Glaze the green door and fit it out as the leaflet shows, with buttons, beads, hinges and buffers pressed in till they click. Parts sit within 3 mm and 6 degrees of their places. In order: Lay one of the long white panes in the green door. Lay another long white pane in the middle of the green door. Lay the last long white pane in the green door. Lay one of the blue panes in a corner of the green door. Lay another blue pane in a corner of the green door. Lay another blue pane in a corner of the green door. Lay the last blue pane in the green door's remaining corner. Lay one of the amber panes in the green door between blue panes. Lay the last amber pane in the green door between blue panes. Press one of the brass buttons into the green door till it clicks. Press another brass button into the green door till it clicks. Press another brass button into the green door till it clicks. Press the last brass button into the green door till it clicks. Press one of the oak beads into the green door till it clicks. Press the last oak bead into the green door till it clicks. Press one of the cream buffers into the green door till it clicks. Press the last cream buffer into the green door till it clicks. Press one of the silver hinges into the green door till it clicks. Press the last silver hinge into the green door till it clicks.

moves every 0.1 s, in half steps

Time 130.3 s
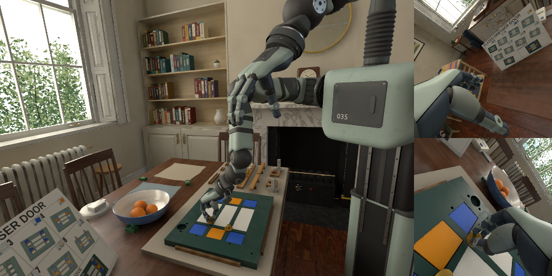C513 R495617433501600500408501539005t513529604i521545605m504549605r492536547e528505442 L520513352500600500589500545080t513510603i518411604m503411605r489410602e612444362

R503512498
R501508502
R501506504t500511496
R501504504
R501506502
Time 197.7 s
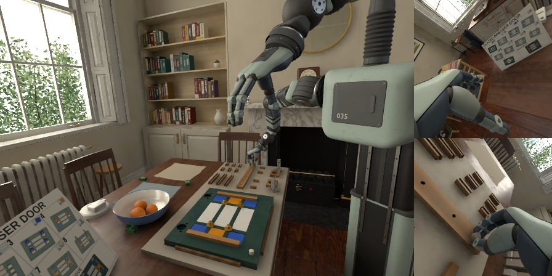C513 R564624586501600500408501539008t512529605i521549605m505549605r492534555e581523541 L520513352500600500589500545080t513510603i518411604m503411605r489410602e611444362

Rt501510497m500496498
R500494497r500500498
R501474492500496500500r500500498
R502456482499488498500r500500498
R499456451499476498500
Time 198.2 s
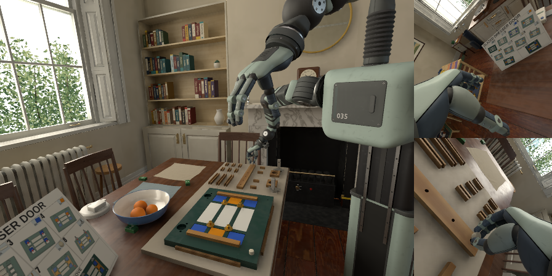C513 R564618583502600500406502533007t513530604i520550605m505550605r492534551e578520541 L520513352500600499589501545080t513510603i518411604m503411605r489410602e611444362

R500470418500466500500r500500498
R500480401500462500500
R501488398500462500500t501511497i499494498m500494498r500500498
R501490398498460501500t501512496r500501498
R500490397498460501500
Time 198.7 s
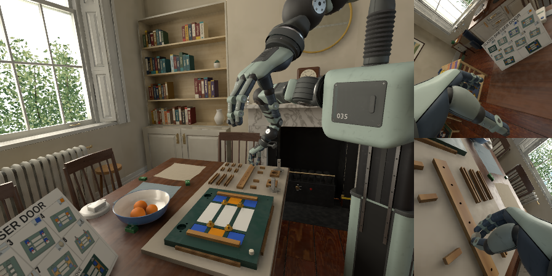C513 R563614557502600500400502499007t513530604i520550605m505550605r492534548e567515538 L520513352500600500589500545080t513510603i518411604m503411605r489410602e611444362

R498490398499460498500m500493497
R498492398499458498500r500501499
R500494397498458501500
R500494397498460501500
R501496398500460500500
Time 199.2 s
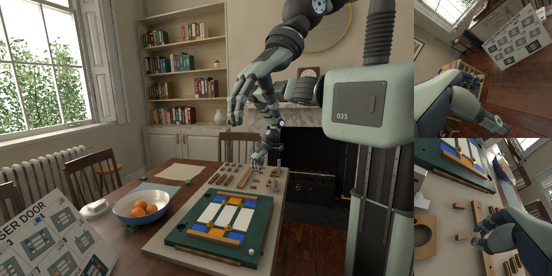C513 R562612530501600501407502463007t513530604i520550605m506550606r492535547e559511534 L520513352500600500589500545080t513510603i518411604m503411605r489410602e611444362

R501496398500460500500e474484484
R498498398500460500500e477484485 Le496498501
R498500398499460498500
R501502398499460498500
R501502398500460500500
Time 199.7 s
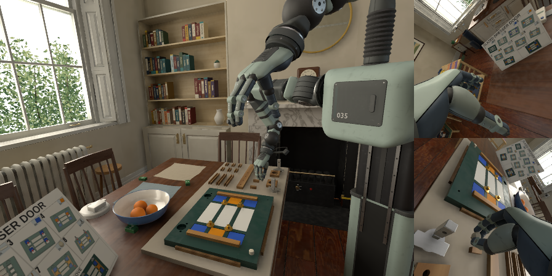C513 R561612503502600501426502432007t513530604i520550605m506550606r492535547e552508529 L520513352500600500589500545080t513510603i518411604m503411605r489410602e611444362

R499502400500460500500
R499502400500460500500
R499506402498460501500
R500512411498464501500e501506502
R501516433500470500500e513512511
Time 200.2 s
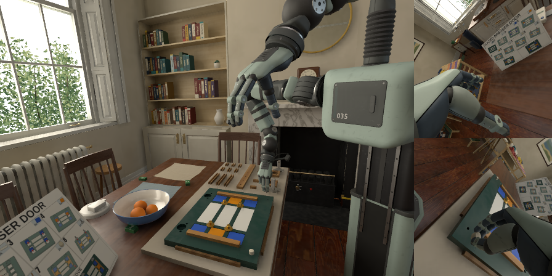C513 R559615478500600501454501411007t513530604i520550605m506550606r492535547e549508527 L520513352500600500589500545080t513510603i518411604m503411605r489410602e611444362

R502518454500478500500
R501512477
hold
hold
hold
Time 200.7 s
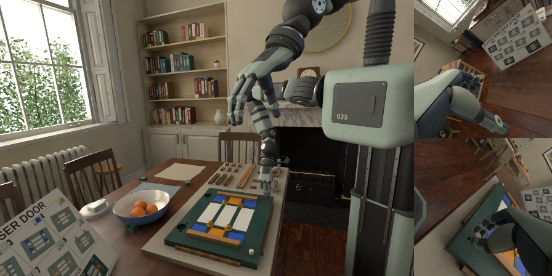C513 R559617474500600501461501408007t513530604i520550605m506550606r492535547e552510529 L520513352500600500589500545080t513510603i518411604m503411605r489410602e611444362

R506504501500500503500
R510508503
R507510503500500503500
R500508500
R498506497
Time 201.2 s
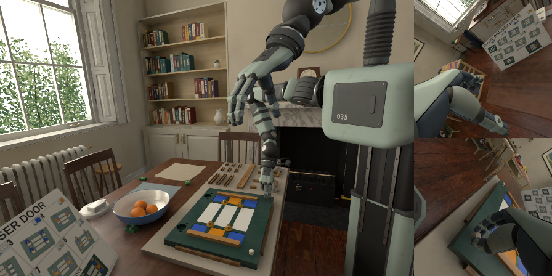C513 R560619475498600500461500408007t513530604i520550605m506550606r492535547e555513531 L520513352500600500589501545080t513510603i518411604m503411605r489410602e611444362

R498504497
R500504497
R502506499
hold
hold
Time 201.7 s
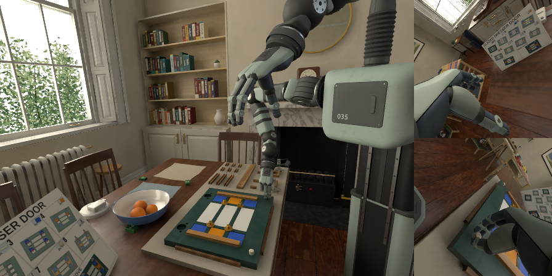C513 R559620474498600500461500408007t513530604i520550605m506549605r492535547e557513532 L520513352500600500589501545080t513510603i518411604m503411605r489410602e611444362

R502498503
R502492503
R503488500
R503486498
hold
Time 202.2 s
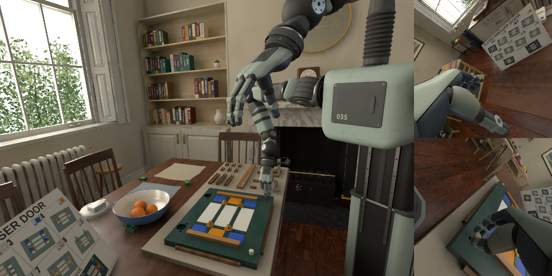C513 R559618474499600500461500408007t513530604i520550605m506549605r492535547e554511530 L520513352500600500589500545080t513510603i518411604m503411605r489410602e611445362

hold
hold
hold
R504498502497500502500
R508500504494500502500
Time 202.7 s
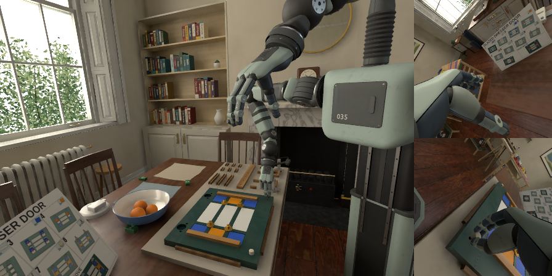C513 R560617474498600499461498408007t513530604i520550605m506549605r492535547e554511530 L520513352500600500589500545080t513510603i518411604m503411605r489410602e611444362

R506502501
R502506499498500501500
R498506497
R498504497
R500504500
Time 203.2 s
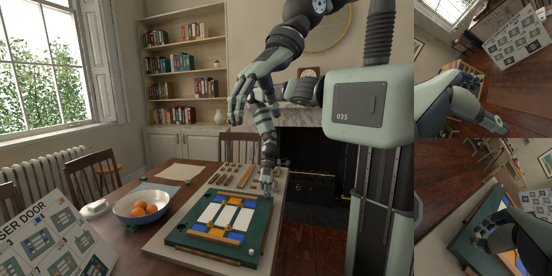C513 R559619474497600497461497408007t513530604i520550605m506549605r492535547e556513532 L520513352500600500589500545080t513510603i518411604m503411605r489410602e611444362

R503504500
hold
R503502500
hold
hold
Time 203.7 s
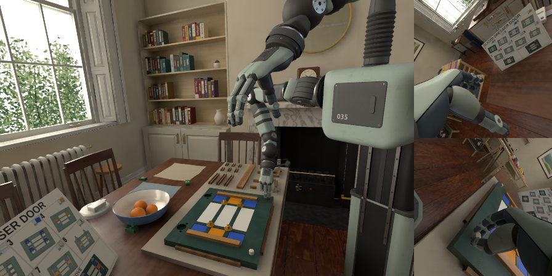C513 R559619474497600497461496408007t513530604i520550605m506549605r492535547e557514533 L520513352500600500589500545080t513510603i518411604m503411605r489410602e611444362

R504494502
R504488502
R504484499
R503486498
hold
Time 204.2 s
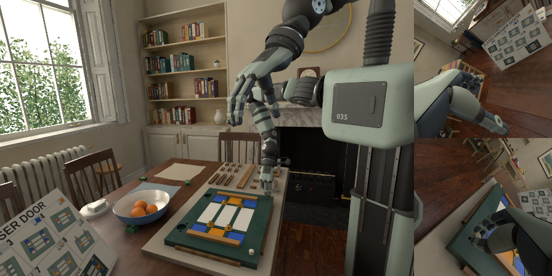C513 R559617474497600498461497408007t513530604i520550605m506549605r492535547e554511530 L520513352500600500589500545080t513510603i518411604m503411605r489410602e611444362

R502496499
hold
hold
R506502501498500501500
R507506500498500504500
R506508498498500504500
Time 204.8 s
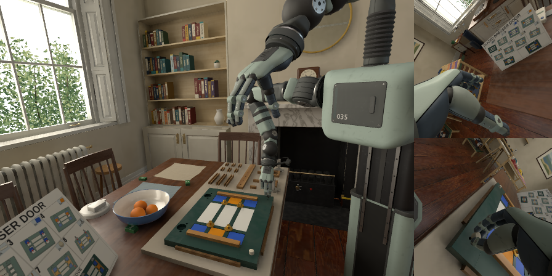C513 R560617474496600497461495408007t513530604i520550605m506549605r492535547e555512531 L520513352500600500589500545080t513510603i518411604m503411605r489410602e611444362

R502508499
R498506497
R498504497
R500504497
R503504500
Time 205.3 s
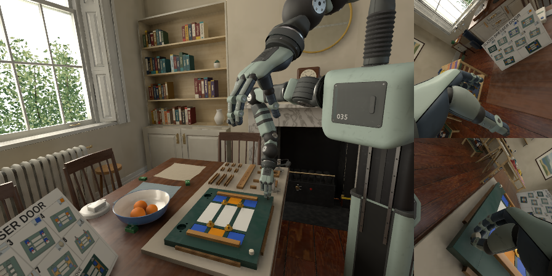C513 R559619474495600496461495408007t513530604i520550605m506549605r492535547e558514533 L520513352500600500589500545080t513510603i518411604m503411605r489410602e611444362

hold
R504502499
hold
hold
Rt501509498i500495499m499495498r500501500
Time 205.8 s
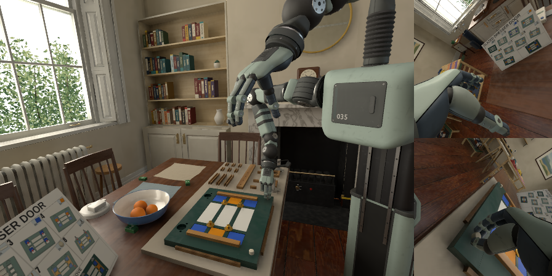C513 R559620474495600496461494408007t513530604i520550605m506549605r492535547e559515534 L520513352500600500589500545080t513510603i518411604m503411605r489410602e611444362

R504498499t500503499i500498499m500498499r500501500
R506498501t500499500i500501500m500501500r500499500
Rr500499500
Ri499501500m500501500
Rt500499500i499501500m500501500
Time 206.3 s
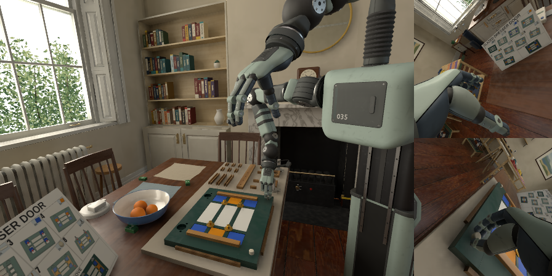C513 R560620474495600496461495408010t512528605i520551606m505551605r492535547e559515534 L520513352500600500589500545080t513510603i518411604m503411605r489410602e611444362

Rt500497500i500503500m500503500
Rt500496500i500504500m500504500
Rt500498500i500503500r500500501
Ri500501500r500500502
Ri500499500r500499504
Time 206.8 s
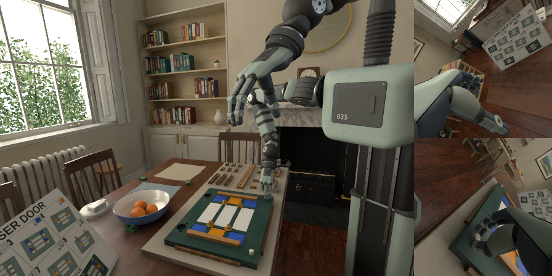C513 R560620474495600496461495408017t512525605i520555606m505555605r492535548e559515534 L520513352500600500589500545080t513510603i518411604m503411605r489410602e611444362

R502498499r500499505
R502494499m500499500r500499505
R500488497r500500504
R500482497r500500503
Rt500499500
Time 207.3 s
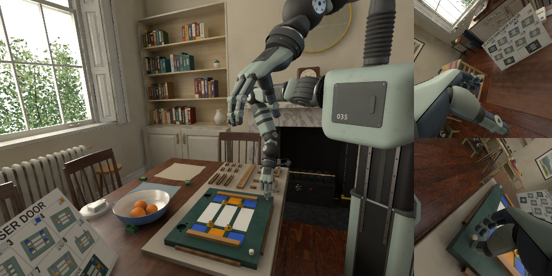C513 R559618474495600496461494408016t512525605i520554606m505554605r492534554e556513532 L520513352500600500589501545080t513510603i518411604m503411605r489410602e611444362

hold
hold
R503498500t500505500i500496500m500496500
Rt500506500i500494500m500495500
Rt500506500i500494500m500494500
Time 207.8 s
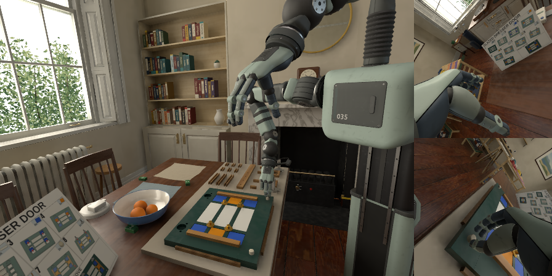C513 R560617474495600496461495408011t512527605i520551606m505551606r492534555e555513531 L520513352500600500589501545080t513510603i518411604m503411605r489410602e611444362

Rt500506500i500494500m500494500
Rt500506500i500494500m500494500
Rt500506500i500494500m500494500
R502502499t500504499i500497499m500498499
R502510499t501509497i499494498m499495498r500500499
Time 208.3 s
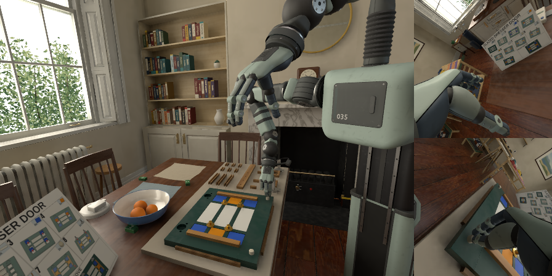C513 R560618474495600496461495408000t512535605i520543606m506543606r492534555e556513532 L520513352500600500589500545080t513510603i518411604m503411605r489410602e611444362

R502514499t501511496i498494498m499494497r500500497
R504512499t501505498i499497499m500496499
R503512500t501507498i499497499m500497499
R501516502t502512496i499494498m500495498r500500498
Rt503515494i498493497m499494497r500500498
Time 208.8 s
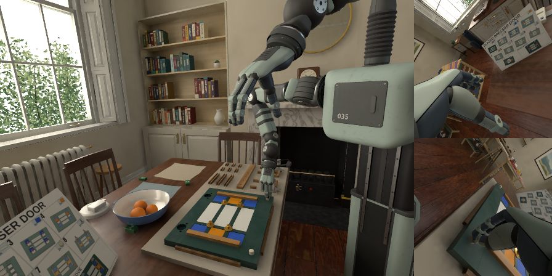C513 R560619473495600496461494408000t511535604i520541605m505541605r492534552e559515534 L521513352500600500589501545080t513510603i518411604m503411605r489410602e611444362

R501516504t503513495i498495498m500495498r500500498
Rt502511496i499497499m500496498r500500498
R500516503t503514495i499496498m500494497r500501498
Rt502513495m499495498
Rt502512496i499496498
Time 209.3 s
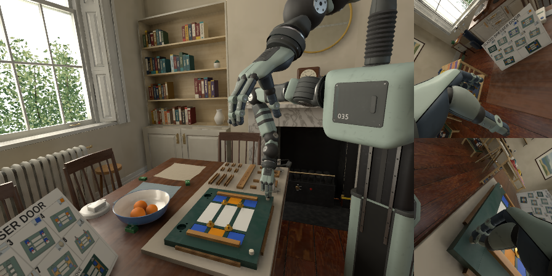C513 R560619473495600496461494408000t511536604i519540605m506541605r492535549e559515534 L521513352500600500589501545080t513510603i518411604m503411605r489410602e611445362

R500510503t503514494i499496498m499495497r500501499
R500500503t503515494i499495498m500494497
R500492503t503514495i499496499m500495498
R500486500t502514495i498495498m500494497r500500499
R504476502499500498500t501511496i498497498m499496497
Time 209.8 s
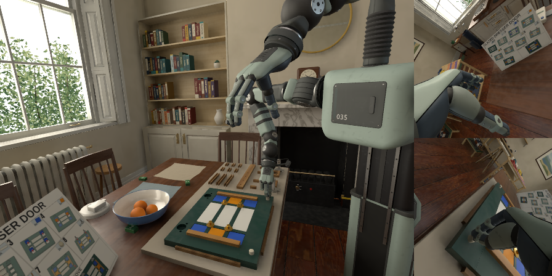C513 R559618474495600496461495408000t513538604i521540605m506542605r492536548e556513532 L520513352500600500589500545080t513510603i518411604m503411605r489410602e611445362

R509464506498500494500t501499499i500504500m500504499r500499503
R511460515495504486500t500486500i500515501m501513500r500498507
R512464531490506475500t500482501i500516501m500516501
R516472543488506469500t500484501i500514500m500513501r500499505
R518478549487508468500
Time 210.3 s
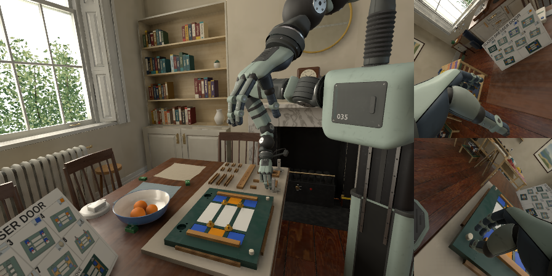C513 R562609480512599490457496410021t513523605i520556606m506557606r492534554e543503521 L520513352500600500589500545080t513510603i518411604m503411605r489410602e611444362

R521482549487508468500i500503500
R521482546487508468500
R520484542487508468500
R519488540485508469500
R518492542485506469500
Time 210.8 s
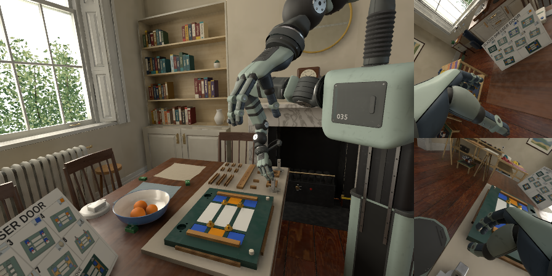C513 R568605491538589475449498414027t513520605i520559606m506559606r492534555e543502521 L520513352500600500589501545080t513510603i518411604m503411605r489410602e612444362

R519496543486506471500
R519504540489506474500
R517514534492506481500
R512516523495504489500
R507508510
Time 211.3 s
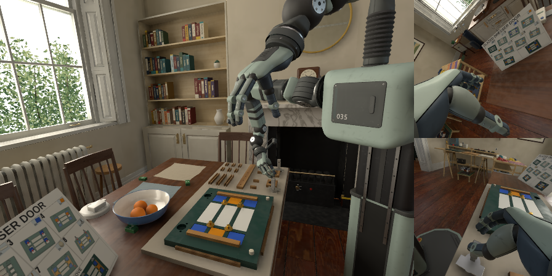C513 R572606500553577465445500416027t513520605i520559606m506559606r492534555e551507528 L520513352500600500589500545080t513510603i518411604m503411605r489410602e611444362

hold
hold
hold
R502512499
R500526500
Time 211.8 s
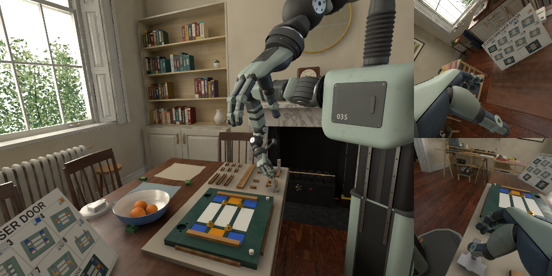C513 R572607501554576464445500417027t513520605i520559606m506559606r492534555e551508529 L520513352500600500589500545080t513510603i518411604m503411605r489410602e611444362

R500532500
R500528500501500502500t500503500i499497500m500498500
R502518499t500506500i499493500m500494500
R502510499t500506500
Rt500505500i500493500m500494500
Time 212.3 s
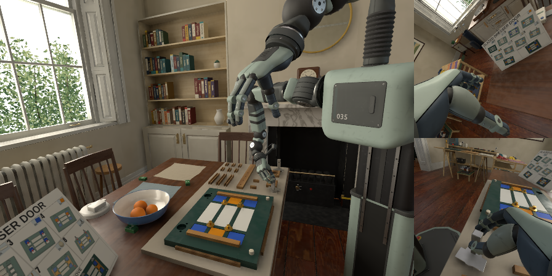C513 R572613501554577465445500417019t513523605i520555606m506556606r492534555e556512532 L520513352500600499589501545080t513510603i518411604m503411605r489410602e611444362

Rt500505500i500493500m500494500
Rt500504500i500493500m500494500
Rt500500499i500499499m500494499
Rt500506498i500496498m499497498
Rt501514496i499493497m499496497r500500498
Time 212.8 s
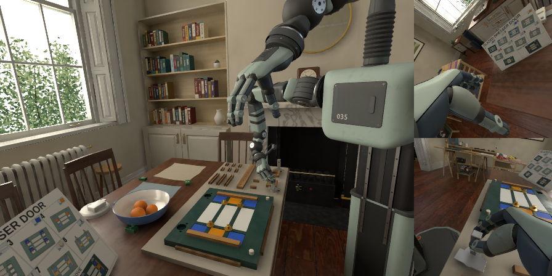C513 R572614501554577465445500417011t513525605i520549606m506549606r492534555e556512532 L520513352500600500589500545080t513510603i518411604m503411605r489410602e611444362

Rt502521493i498490497m499494496
Rm500492497r500500497
Ri498489496m500491496
Rr500500498
R502496499r500500498
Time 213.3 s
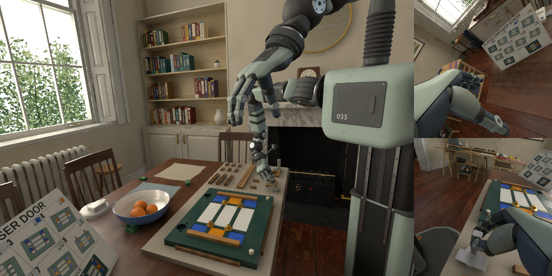C513 R572614501554577465445500417009t512528604i521548606m506550605r492534552e556512532 L520513352500600500589500545080t513510603i518411604m503411605r489410602e611444362

R496476495500504500500r500500498
R485458489500512500500
R457454472500522500500t503519493r500500498
R429462453500530500500
R415474443500534500500
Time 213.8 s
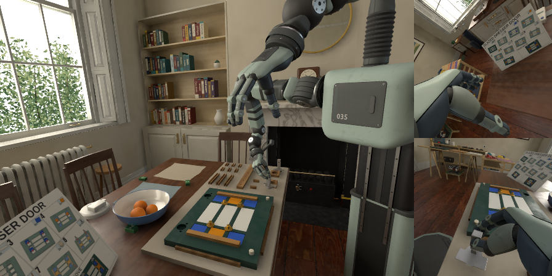C513 R565606497550577459436501423009t512528604i521548606m506550605r492534550e550506527 L520513352500600499589501545080t513510603i518411604m503411605r489410602e611444362

R411482441500534500500t504519493r500501498
R411486441500534500500
R410486439500536500500
R411486441501536502500
R411486441501536502500r499501499
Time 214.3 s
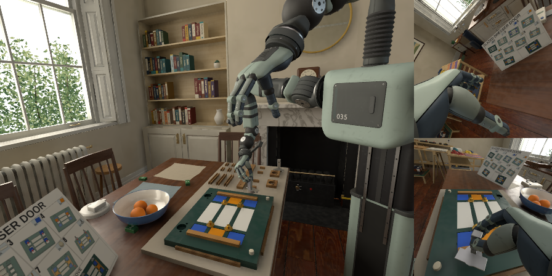C513 R537602480533577445413501450009t513527605i521548606m506550605r492535547e547501524 L520513352500600499589500545080t513510603i518411604m503411605r489410602e612444362

R412490440500536500500
R411492438498534501500e504508505
R410492439501534502500e505518506
R410494439501536502500
R412496440501536502500
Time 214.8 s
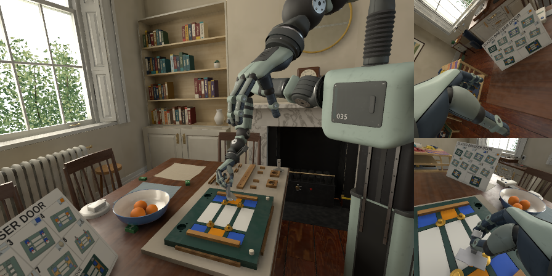C513 R512601463514577438402502480009t513527605i521548606m506550605r491535547e547504525 L520513352500600499589501545080t513510603i518411604m503411605r489410602e612444362

R411496441501536502500
R408496438500534500500
R408498433498534501500
R409498432500534503500
R410500434500536503500
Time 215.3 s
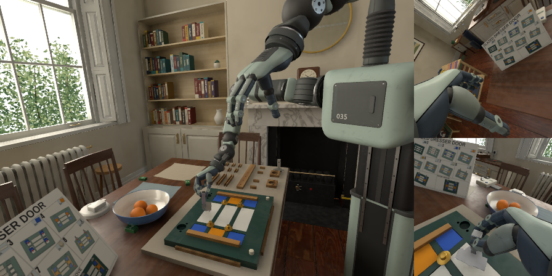C513 R489602450496577437400502508009t513527605i521548606m506550605r491535547e534508510 L520513352500600499589500545080t513510603i518411604m503411605r489410602e611444362

R414502436498536501500
R421506441500534500500t505520493r500501500
R437512454500528500500
R459518470501522502500
R482512486
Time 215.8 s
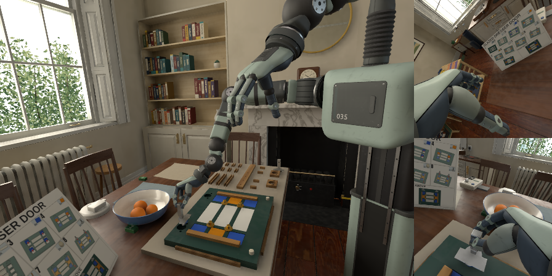C513 R467605435477578441407501538009t514528605i521548606m506549605r491536547e525512489 L520513352500600500589500545080t513510603i518411604m503411605r489410602e612444362

R496502495500504500500
hold
R504496502
hold
hold
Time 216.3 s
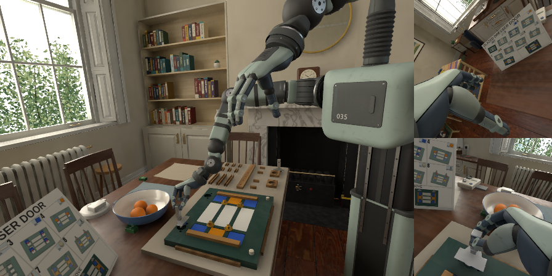C513 R466606435476578442408501539009t514528605i521548606m506549605r491536547e525512488 L520513352500600499589501545080t513510603i518411604m503411605r489410602e612444362

R502508499500502500500
R499518498500504500500
R500518500500504500500
R502510499
R502504499
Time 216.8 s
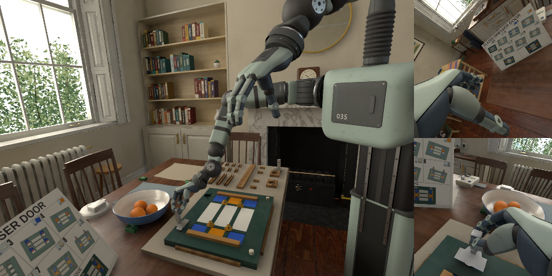C513 R466609435475578442409501541009t514528605i521548606m506549605r491536547e524515486 L520513352500600500589500545080t513510603i518411604m503411605r489410602e612444362

R503506500
R503506500
R503506500
hold
hold
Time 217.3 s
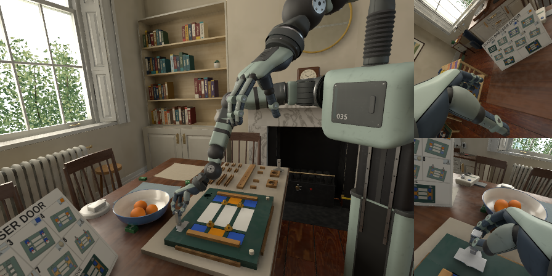C513 R465611435475578442409502541009t514527605i521548606m506549605r491536547e524517485 L520513352500600500589500545080t513510603i518411604m503411605r489410602e612444362

hold
hold
hold
R504496499
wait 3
Rt501510497i498494498m499496498
Rt499500500i500499500m500499500
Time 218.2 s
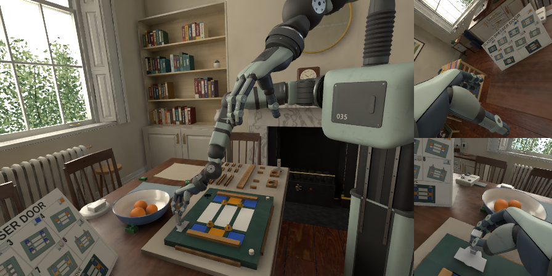C513 R466611435475578442409501541009t514527605i521548606m506549605r491536547e524517485 L520513352500600500589500545080t513510603i518411604m503411605r489410602e612444362

R502496499502500499500t500499500i500501500m500501500
R503492498508500497500
R503482493517500493500t501500500i500501500m500501500
R501474492526500489500i500502500m500501500
R503470490532498487500t501496500i500505500m500505500
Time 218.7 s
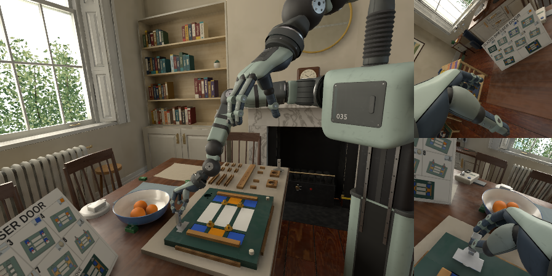C513 R466609434479585451409502542013t514525605i521550606m506551606r491536547e523512483 L520513352500600499589500545080t513510603i518411604m503411605r489410602e612444362

R504472492534498485500t499504499i499498499m499497499r501497509
R503478493536500484500t499508499i499493499m499494499
R501486494537500486500t499507500i499493500m499494500
R499492496537500486500t499505500i500494500m500495500
R501496494534500485500t500505500i500495500m500495500
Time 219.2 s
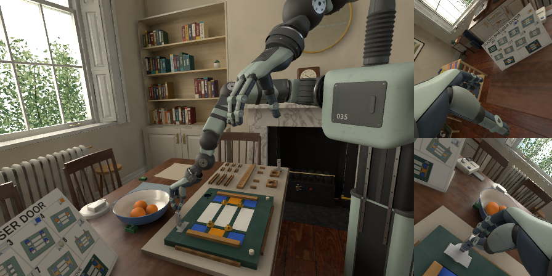C513 R466605434492598480409501541003t513531605i520546606m505547605r492533555e522507469 L520513352500600500589500545080t513510603i518411604m503411605r489410602e612444362

R502498496534500485500t500505500m500495500
R502498496531500488500t500504500m500498500
R503498498520500493500t500506498i499496499m500497499r500500499
Rt501510496i498495498m500495498r500500498
Rt501512495i498494497m499494497r500500497
